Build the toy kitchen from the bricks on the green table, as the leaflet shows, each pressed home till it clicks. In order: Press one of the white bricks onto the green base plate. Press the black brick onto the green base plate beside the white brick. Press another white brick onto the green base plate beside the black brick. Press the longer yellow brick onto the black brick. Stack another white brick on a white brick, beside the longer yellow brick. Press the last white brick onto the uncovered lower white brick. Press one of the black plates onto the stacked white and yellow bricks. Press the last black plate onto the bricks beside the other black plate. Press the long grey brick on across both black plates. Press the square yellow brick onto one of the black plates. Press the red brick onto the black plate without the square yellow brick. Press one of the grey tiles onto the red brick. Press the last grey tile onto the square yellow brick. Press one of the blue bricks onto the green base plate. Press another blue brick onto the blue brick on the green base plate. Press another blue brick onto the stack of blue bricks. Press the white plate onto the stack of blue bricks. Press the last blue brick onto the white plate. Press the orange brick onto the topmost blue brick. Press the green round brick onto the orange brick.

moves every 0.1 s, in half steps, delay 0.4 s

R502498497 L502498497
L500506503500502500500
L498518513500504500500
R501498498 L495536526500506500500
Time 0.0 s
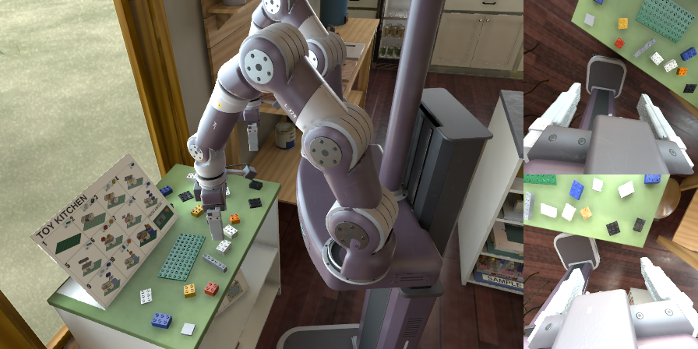C536 R482660517500600500498500600094e509545490 L462659418500600500499500600094e499547394

L492556541500510500468
L490568550502514501500
L490576554502518501500
L492580554502520501500
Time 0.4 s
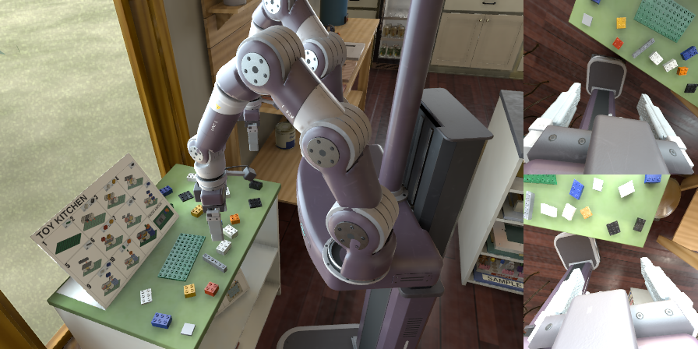C536 R482660517500600500498500600094e509545490 L461663421500600500502500600094e496550397

L492578554502520501500
L492578554502520501500
L492578554502520501500
L492578554503522500500
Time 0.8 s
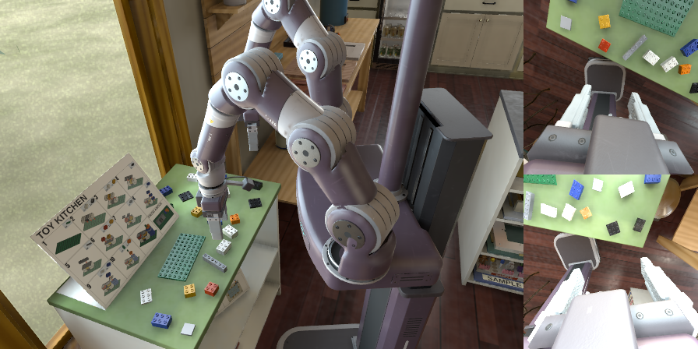C536 R482660517500600500498500600094e509545490 L459680433500600499514501599062e488564409

L491576556503522500500
L490578557503520502500
L488576556503518502500
L488572553502516501500
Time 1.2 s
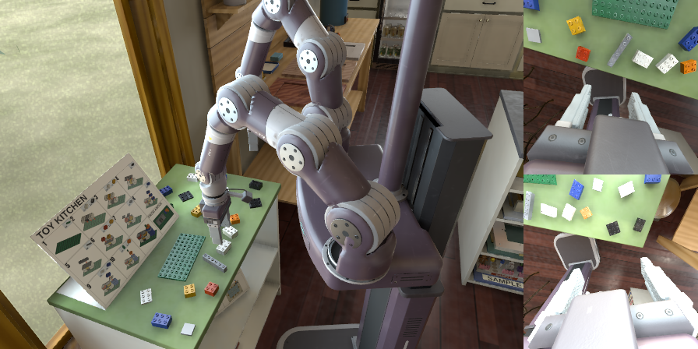C536 R482660517500600500498500600094e509545490 L457695444501600499527501596062e484576417

L489568549502514501500
L491556538503512502500
L495542526503508502500
L498524513502504501500
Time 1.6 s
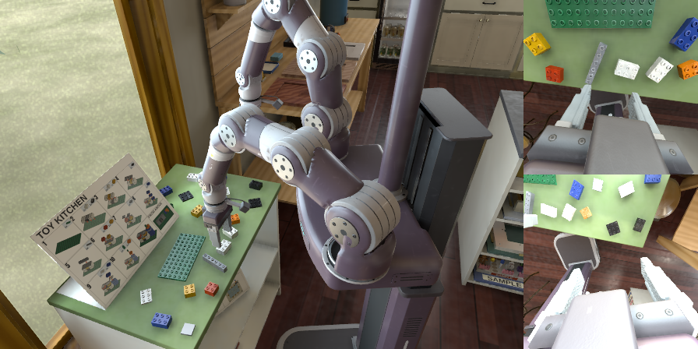C536 R482660517500600500498500600094e509545490 L455715458501600499543501590062e482601427

L499506504502502501500
L500498500
hold
hold
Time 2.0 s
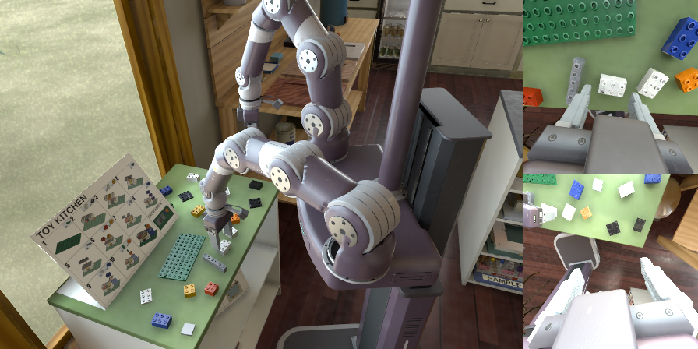C536 R482660517500600500498500600094e509545490 L453724464500600499548500588062e483613430

hold
hold
L502496497
hold
L502498497
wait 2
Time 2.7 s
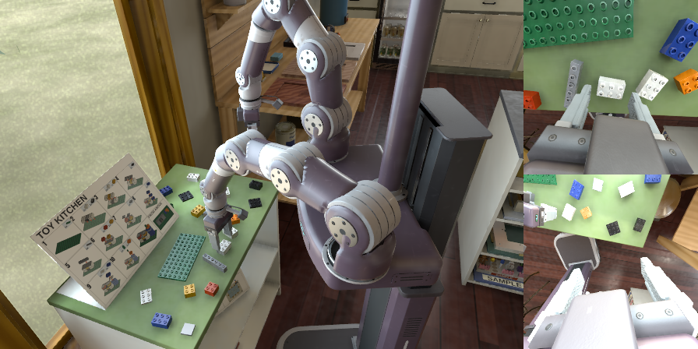C536 R482660517500600500498500600094e509545490 L453725464500600500549500587062e483614430

L503510500
L502522501500502500500
L503526500
L501524498
L501520498
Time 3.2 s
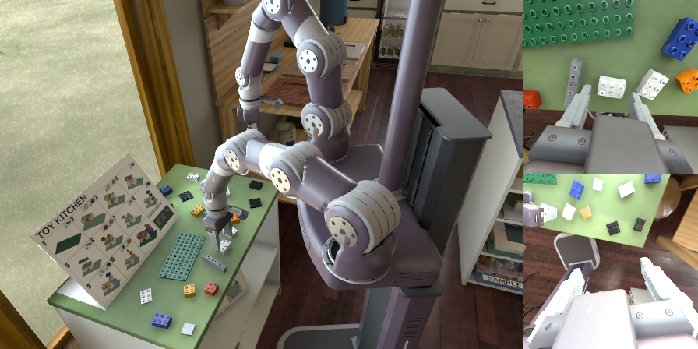C536 R482660517500600500498500600094e509545490 L453725464500600500549500587062e483614430

L501514498
L501508498
hold
hold
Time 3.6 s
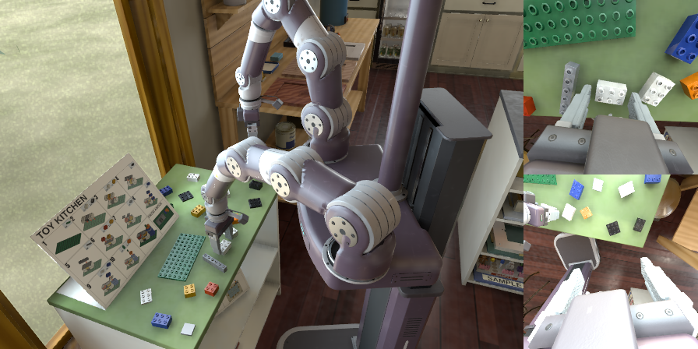C536 R482660517500600500498500600094e509545490 L453731464500600500549500587062e483621430

L501498498500500500460
L503498500500500500460
L503498500500500500460
L501498498500500500490
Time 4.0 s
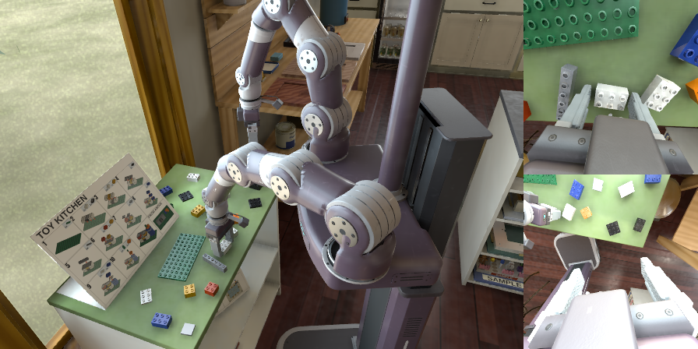C536 R482660517500600500498500600094e509545490 L453733464500600500549500587062e483622429

L501496498502500501490
L504492495502500501490
L507486490500500500500
L524482471
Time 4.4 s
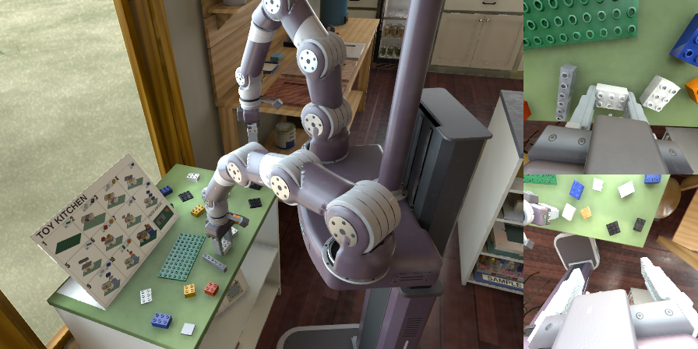C536 R482660517500600500498500600094e509545490 L453733464500600500549500587046e483623429

L540480453
L553480432
L559480417
L559482410
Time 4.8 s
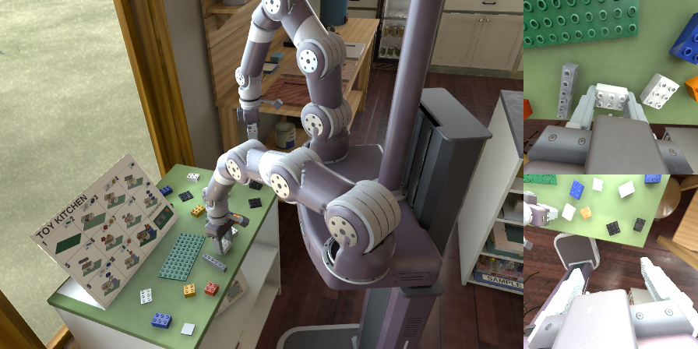C536 R482660517500600500498500600094e509545490 L454731463500600500549500587046e483617429

L557486406
L551490404
L547494400
L542496399
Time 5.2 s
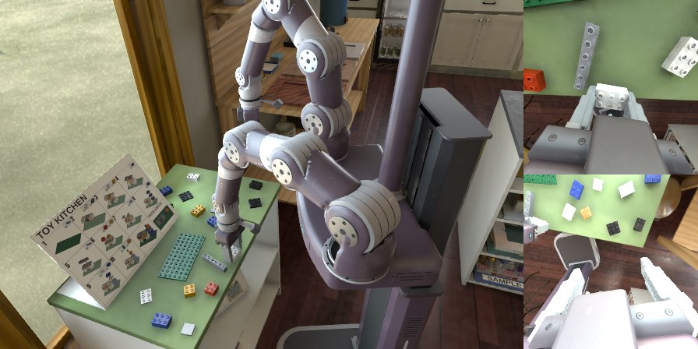C536 R482660517500600500498500600094e509545490 L465727447500600501549500587046e483603426

Re501500498 L541498398e470496463
L539502397
L539504397
L539504400
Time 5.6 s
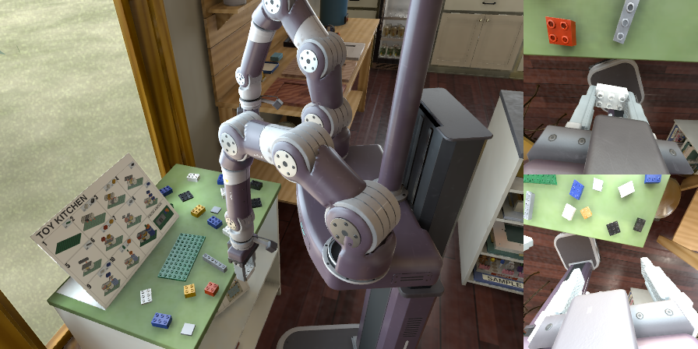C536 R482660517500600500498500600094e509545490 L476725426500600500549500587046e481598419

L539504400
L539504404
L537506413
L530508435
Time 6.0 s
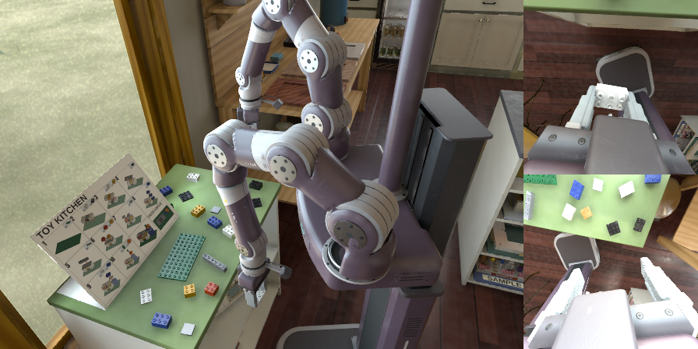C536 R482660517500600500498500600094e509545490 L484725404500600501550499587046e473600407

L521508458
L510504480
hold
L501500498
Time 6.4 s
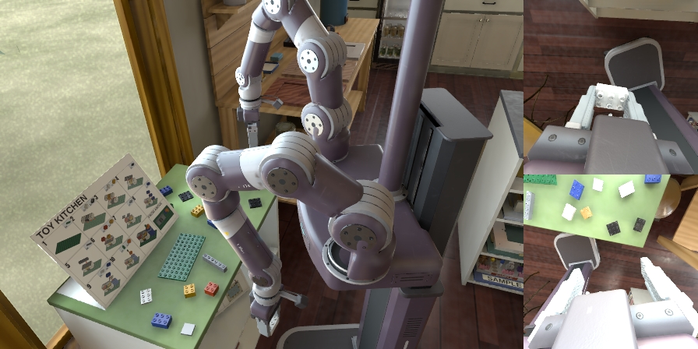C536 R482660517500600500498500600094e509545490 L491726386500600501549499587046e468604393

hold
B500500499
B501496492
B504490478
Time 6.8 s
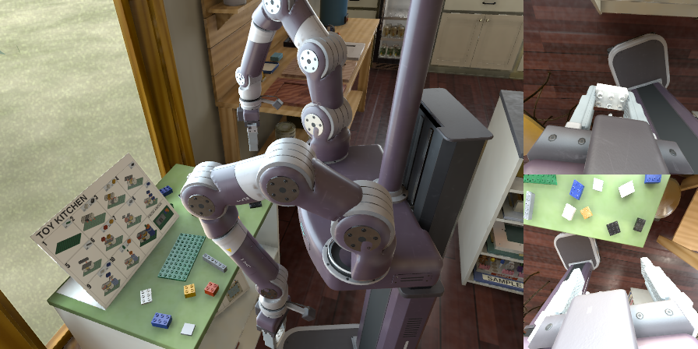C536 R482660517500600500498500600094e509545490 L494727381500600500550500587046e466606387

B506484463
B508478451
B510473440
B510470434
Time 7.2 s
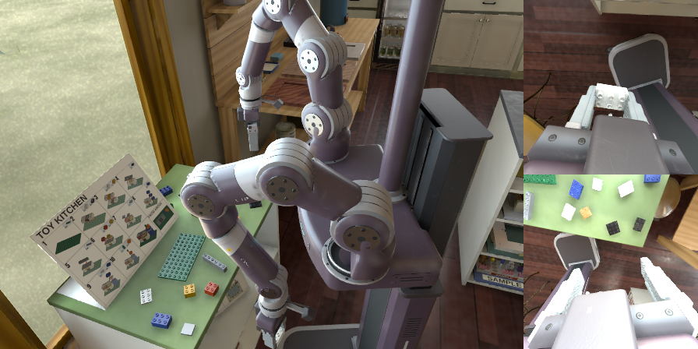C536 R483660518500600501499499600094e510545491 L493727381500600500550500586046e466606388

B510469431
B510470432
B510472436
B509475445
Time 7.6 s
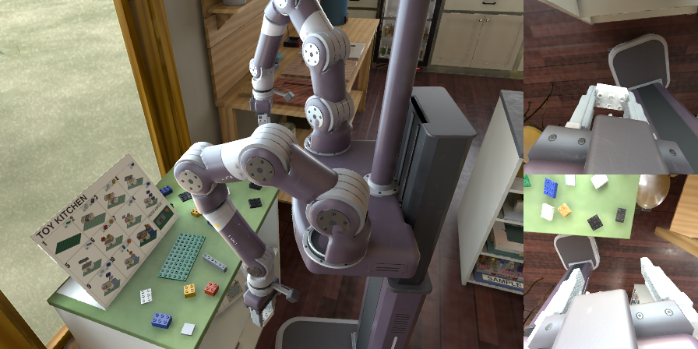C536 R497660539500600501516499599094e521545510 L484727403500600500564500577046e457606418

B507480457
B505487470
B502494485
hold
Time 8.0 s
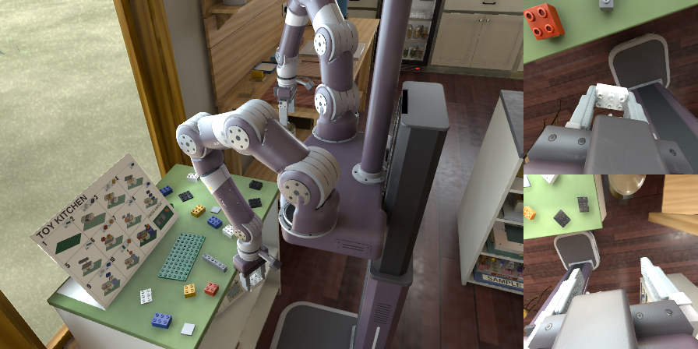C536 R519660561500600500535500594094e535545526 L478727429500600500578500562046e455606448

B500500499
B501499497
B501498495
B501497494
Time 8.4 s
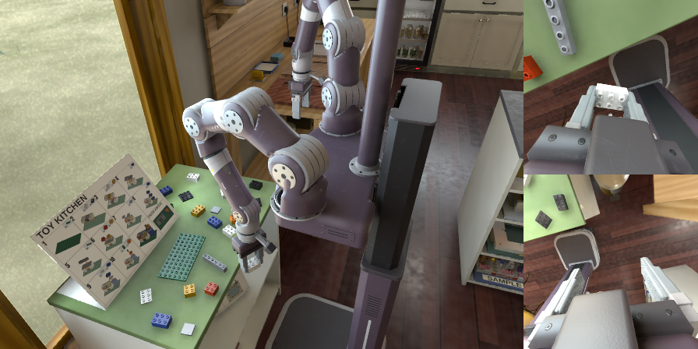C536 R528661568500600500542500591094e540545530 L478727440500600499583500556046e455606457

B501496493
B502496491
B502496490
B502495489
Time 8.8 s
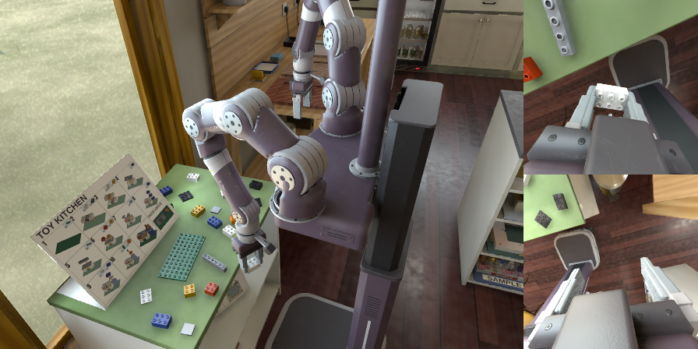C536 R529660567500600500543500590094e541545531 L477727440500600500583500555046e456606458

B502494488
B503494486
B503494485
B502493485
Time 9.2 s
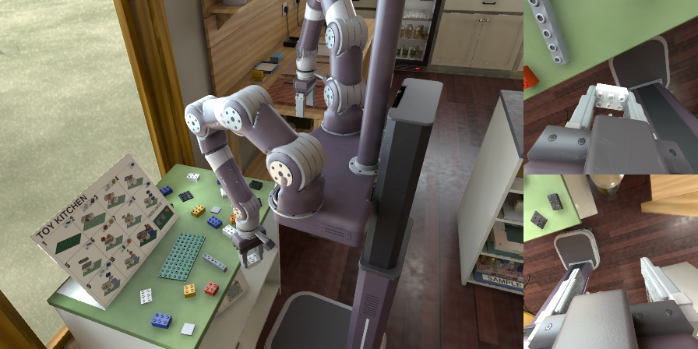C536 R532660570500600500545500589094e543545533 L477727444500600500585500553046e456606463

B502493484
B503493484
B503493483
B503492483
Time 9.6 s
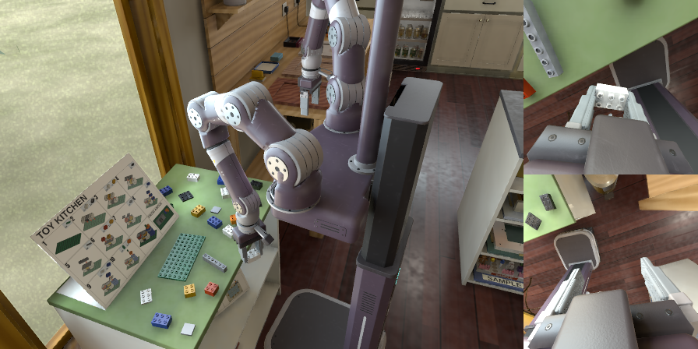C536 R537660573500600500549500587094e547545536 L477727450500600500587500550046e457606469

B503492482
B503492482
B503493483
B503493483
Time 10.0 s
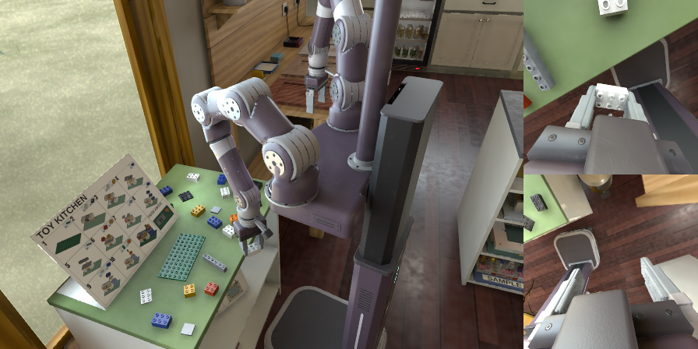C536 R545660577500600500554500584094e553545540 L478727457500600500590500545046e459606479

B503493483
B503493484
B503493485
B502493486
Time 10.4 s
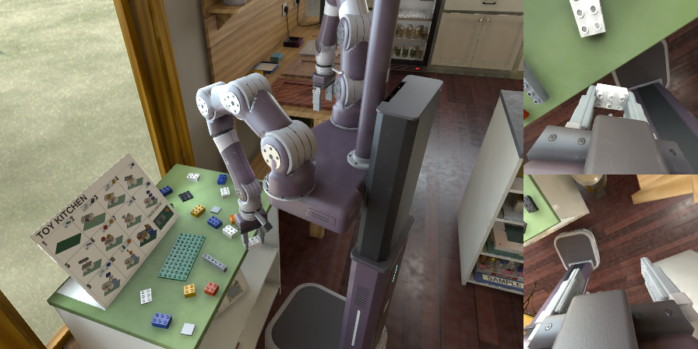C536 R552660581500600500558500581094e558545543 L479727465500600500592500540046e461606487

B502494486
B502494487
B502495488
B502495489
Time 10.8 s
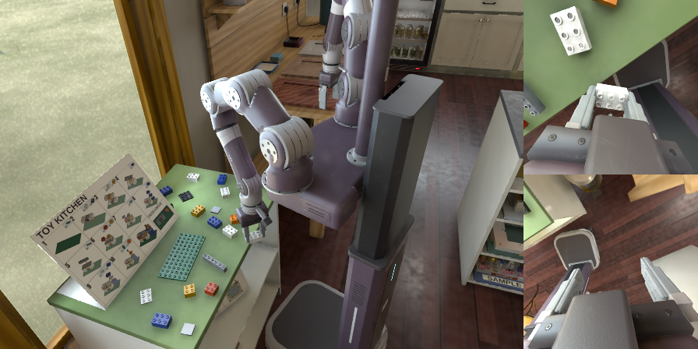C536 R559660584500600500562500578094e563545546 L480727471500600500594500535046e463606494

B502496490
B502497492
B501497494
B501497495
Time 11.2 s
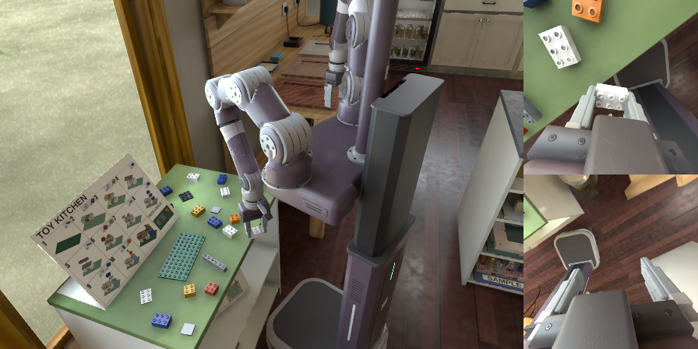C536 R564660585500600500565500576094e566545547 L481727476500600500595500532046e465606499

B501498496
hold
hold
hold
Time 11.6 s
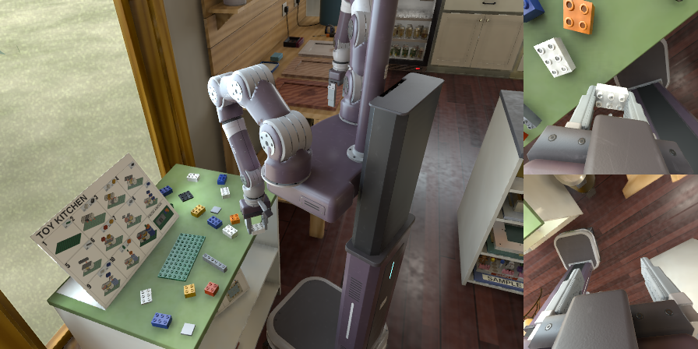C536 R567660587500600500567500574094e569545548 L482727479500600500596500529046e466606503

hold
hold
hold
hold
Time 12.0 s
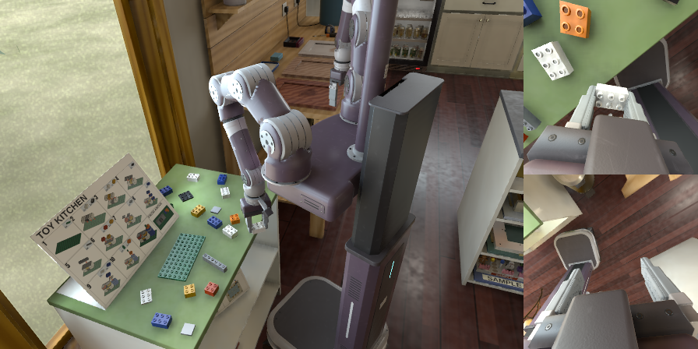C536 R568660587500600500567500574094e569545549 L482727480500600500596500529046e466606504

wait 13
L498498496
L485496486500502500500
L468492476500506500500
L441488462500512500500
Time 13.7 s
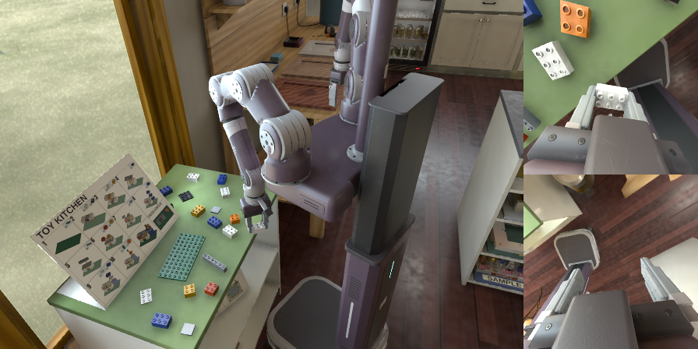C536 R568660587500600500567500574094e569545549 L482727480500600500596500529046e466606503

L421486449500516500500
L412488445500518500500
L406488445499520502500
L405490447499522502500
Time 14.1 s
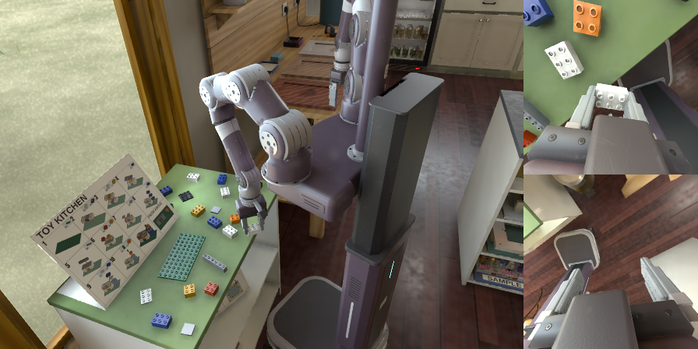C536 R568660587500600500567500574094e569545549 L475726476500600500597500524046e455604494

L404494451499524502500
L402498455499524502500
L400500453499522502500
L401504452499522502500
